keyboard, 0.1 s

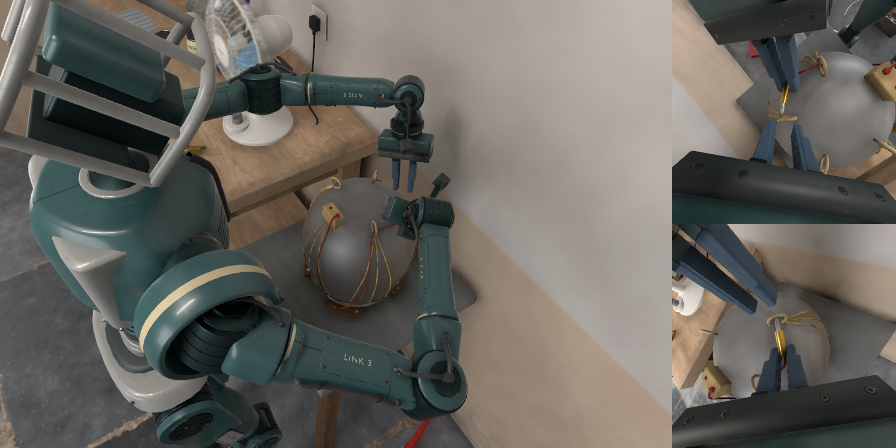R 175 807 683, -12 78 62, 94 29 -19, 10. L 184 771 751, 7 96 -29, -93 16 32, 22. Base. Camera 1118, 3 77 63, 100 -4 0

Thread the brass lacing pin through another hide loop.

R> d2 f5 s1 q3 j1 x10 L> f5 w4 q3 j1
